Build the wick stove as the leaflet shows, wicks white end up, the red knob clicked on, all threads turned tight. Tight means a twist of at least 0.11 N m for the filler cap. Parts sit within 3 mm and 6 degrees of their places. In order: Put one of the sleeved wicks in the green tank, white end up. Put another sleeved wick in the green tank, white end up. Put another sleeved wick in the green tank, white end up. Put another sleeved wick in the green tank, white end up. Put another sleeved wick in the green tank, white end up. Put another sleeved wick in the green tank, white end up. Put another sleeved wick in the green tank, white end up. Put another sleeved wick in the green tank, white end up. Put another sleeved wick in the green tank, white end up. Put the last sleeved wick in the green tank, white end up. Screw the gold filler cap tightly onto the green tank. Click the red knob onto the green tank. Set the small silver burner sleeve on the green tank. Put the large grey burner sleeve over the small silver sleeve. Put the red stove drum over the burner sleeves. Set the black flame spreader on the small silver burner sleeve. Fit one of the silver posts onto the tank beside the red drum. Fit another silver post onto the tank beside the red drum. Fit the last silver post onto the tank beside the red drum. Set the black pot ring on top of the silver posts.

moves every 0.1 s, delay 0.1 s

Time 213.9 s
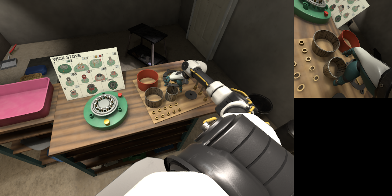C552 R538663401500600500416500555096t515491624i524602626m506603625r490540566l479539559e570596313 E461552

hold
hold
R498498498
hold
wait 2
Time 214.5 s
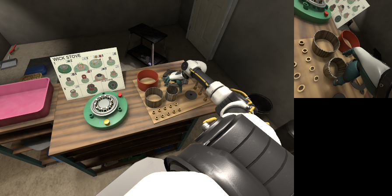C552 R537663401500600500416500555096t515491624i524602626m506603625r490540566l479539559e570596313 E461552

R499504498
R498510497501499500500
R498514497
R498514498
R499513498
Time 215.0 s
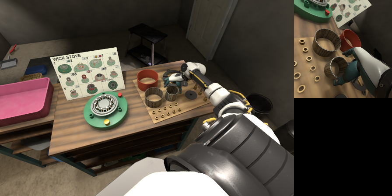C552 R537667401500600500416500554096t515491624i524602626m506603625r490540566l479539559e569598313 E461552

R499512498
R500506499
hold
hold
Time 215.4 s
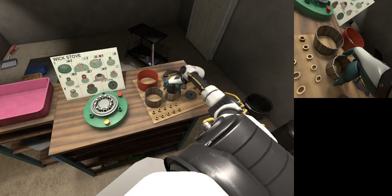C552 R537672401500600500416500554096t515491624i524602626m506603625r490540566l479539559e565600313 E461552

Rt500508501i500498500m500494500
Ri500498500
Ri500502499m500495500
Rt499499500i500506498m500495500
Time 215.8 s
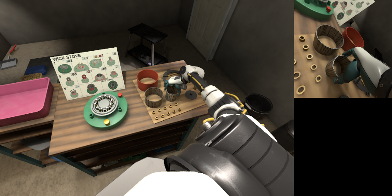C552 R537672401500600500416500554086t516497624i523598627m506598625r490540566l479539559e565600313 E461552

Rm500495500
Rm500495500
Rm500495500
Rm500495500
Rt500502500m500499500
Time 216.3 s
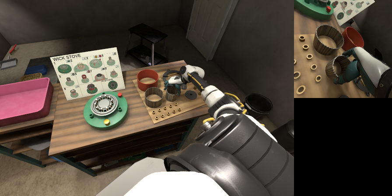C552 R537672401500600500416500554085t515495624i523599626m506591625r490540566l479539559e565600313 E461552

Rt500508501i500501500m500498500r500500499l500500499
Rt501514502i500498501m500495500r500500497l500500497
Rt500515502i500497501m500493500l501500497
Ri500496501m500491499r500500497
Rt499511501m500489499r500500497l501501498
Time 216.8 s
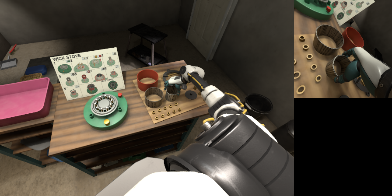C552 R537672401500600500416500554081t515500625i523598627m506592625r490540564l479539557e565600313 E461552

Rr500500497l500500498
Rr500500497l500500498
Rr500500497l500500498
hold
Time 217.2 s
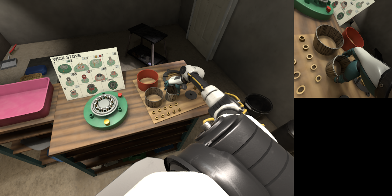C552 R537672401500600500416500554080t515500625i523597627m506592625r490540560l479539554e565600313 E461552

R499492499r500501498l500501498
R499480499
R497465500
R493452502499500499500r499501499l500501499
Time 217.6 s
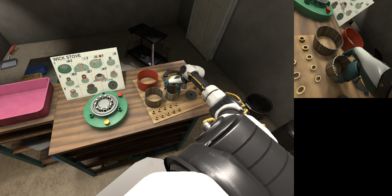C552 R537669401500600500416500554080t515500625i523597627m506592625r491541558l479540552e567599313 E461552

R483449502
R471452502498499499500
R459464498498497499500r500501499
R449476494499495499500
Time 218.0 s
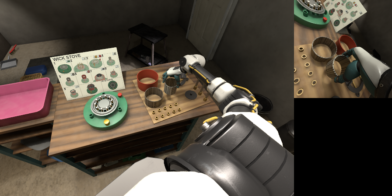C552 R531652402501600499416501554080t515500625i523597627m506592625r490542557l478541551e572593314 E461552

R444487489500493499500
R443494486500493500500
R443495484500493500500
R444496482501494501500
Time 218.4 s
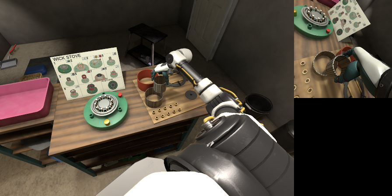C552 R512646399502600499412503547080t515500625i523597627m506592625r490542556l478541551e562600315 E461552

R445496481501494501500
R445496481501495501500
R445494481502495501500
R445493481502496502500
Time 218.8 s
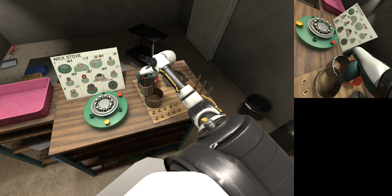C552 R491645392501600499408501540080t515500625i523597627m506592625r490542556l478541551e546609314 E461552

R446492480502497502500
R446492480501497502500
R446492480
R446491480501498501500
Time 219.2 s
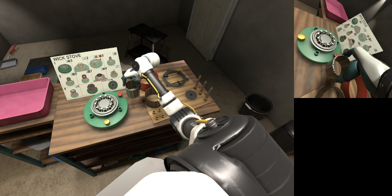C552 R467643384499600502406498535080t515500625i523597627m506592625r490542556l478541551e524616309 E461552

R446492480500498501500
R446493480
R447495481
R447499481499498499500
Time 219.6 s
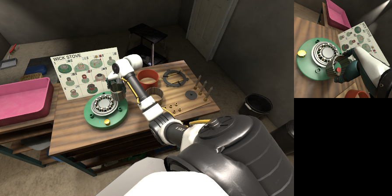C552 R449641378498600502406497534080t515500625i523597627m506592625r490542556l478541551e509617305 E461552

R453503483
R465508488499498498500
R479508492
R491504496
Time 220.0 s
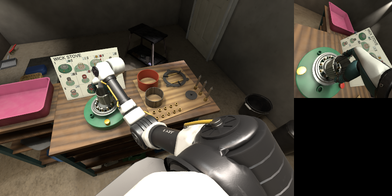C552 R431643372500600500405500531080t515500625i523597627m506592625r490542556l478541551e492613300 E461552

hold
hold
hold
hold
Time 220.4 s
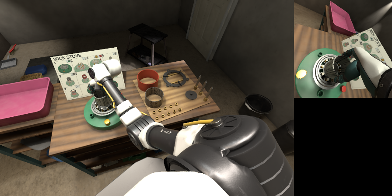C552 R429644372500600500405500531080t515500625i523597627m506592625r490542556l478541551e491613300 E461552

R499499498
R499501498
R499503498500500501500
R499504498
R500504498
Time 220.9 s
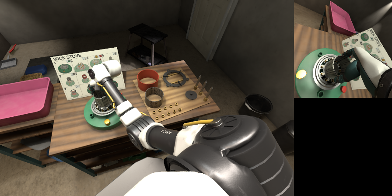C552 R429645371499600500405500531080t515500625i523597627m506592625r490542556l478541551e492613299 E461552

R500504498
R499504498
R499504499t498511500
R500504499
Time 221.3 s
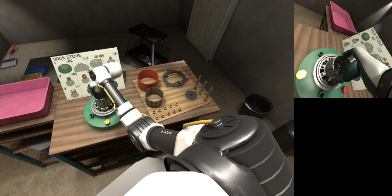C552 R429647371499600500405499531080t515500625i523597627m506592625r490542556l478541551e492614299 E461552

R500504499
R500505498
R500505498t501511501
R500505498
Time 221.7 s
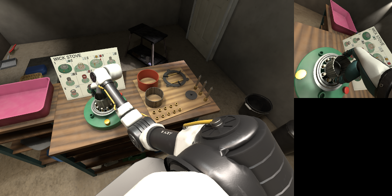C552 R429650371499600500405499531080t513499625i523597627m506592625r490542556l478541551e492614299 E461552

R500504499
R500504499
R500502499
hold
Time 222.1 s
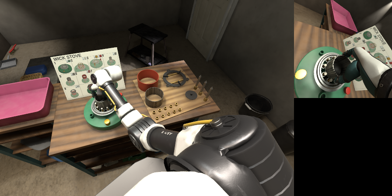C552 R429652371499600500405499531080t515499625i523597627m506591625r490542556l478541551e492614299 E461552

R500498499
hold
hold
hold
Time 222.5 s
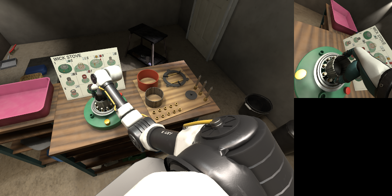C552 R429652372499600500405499531080t515499625i523597627m506591625r490542556l478541551e492614299 E461552

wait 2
R500499498t499507501i500499500m500495500
Rt500501500i500499500m500499500
Rt500498500i500502499m500502500
Rt500496500m500503500
Rt500496500i500502500m500504500
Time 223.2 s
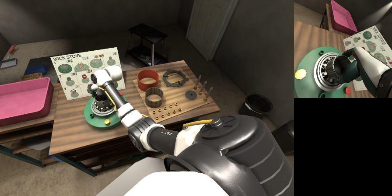C552 R429652371499600500405499531082t515498624i523597627m506593625r490542556l478541551e492614298 E461552

Rt500497500
Rt500497500m500507500r500498503l501498502
Ri500501500m500506500r500498506l501498505
R500494498i500502499l500499505
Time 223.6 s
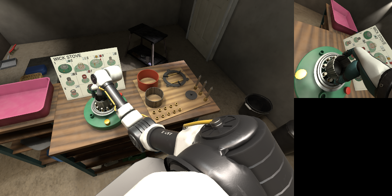C552 R429652371499600500405499531091t515493624i523599627m506598625r490542557l478541551e492614298 E461552

R500486499r500500504l500500503
R500478499l500500502
R500475499r500500502
R500478499i501505499r500500502l500500502
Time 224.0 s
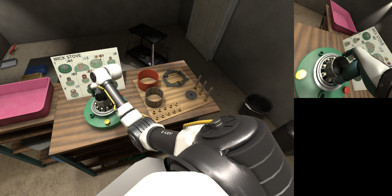C552 R429647371499600500405499531093t515492624i523597627m506602625r490541563l478539557e492613299 E461552

R499486499r500500502
hold
Ri500503499r500500501l501500501
hold
